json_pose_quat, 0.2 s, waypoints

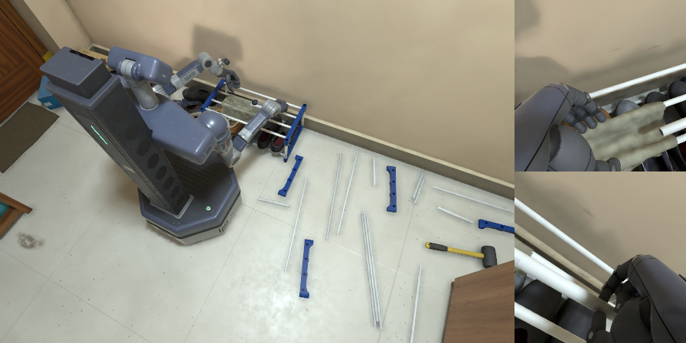R 579 -239 263, 10 2 -99, 99 2 10, 2, tips 17 34 106, 19 58 108, 6 45 63, -10 43 56, -22 42 51. L 583 27 341, -25 -49 -84, -95 -2 30, 46, tips 15 -16 124, 21 -78 126, 4 -77 125, -12 -78 122, -28 -80 109. Base. Camera -406 -697 1586, 40 26 -88, 46 -89 -5
{"right": {"position": [0.579, -0.239, 0.263], "rotation": [0.030, 0.697, 0.715, 0.040], "gripper": 0.002, "thumb": [0.017, 0.034, 0.106], "index": [0.019, 0.058, 0.108], "middle": [0.006, 0.045, 0.063], "ring": [-0.010, 0.043, 0.056], "little": [-0.022, 0.042, 0.051]}, "left": {"position": [0.583, 0.027, 0.341], "rotation": [0.276, 0.710, -0.643, 0.074], "gripper": 0.046, "thumb": [0.015, -0.016, 0.124], "index": [0.021, -0.078, 0.126], "middle": [0.004, -0.077, 0.125], "ring": [-0.012, -0.078, 0.122], "little": [-0.028, -0.080, 0.109]}, "base": [0.000, 0.000, 0.000]}

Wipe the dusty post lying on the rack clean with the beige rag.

{"right": {"position": [0.586, -0.284, 0.252], "rotation": [0.013, 0.698, 0.716, 0.018], "gripper": 0.000, "thumb": [0.020, 0.053, 0.096], "index": [0.023, 0.039, 0.096], "little": [-0.021, 0.041, 0.051]}, "left": {"position": [0.582, 0.028, 0.341], "rotation": [0.276, 0.710, -0.643, 0.073], "index": [0.021, -0.077, 0.125]}}
